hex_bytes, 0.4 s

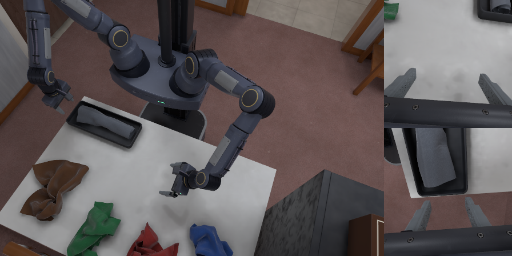R -501 1028 647, 3 100 8, -39 8 -92, 59. L -47 1080 339, -66 72 23, 33 -1 94, 110. Base. Camera 1940, 4 88 47, 100 -5 0

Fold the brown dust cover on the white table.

7CBA1978D7BD80D9AF7D2B137E493397A67F5923A3800800800
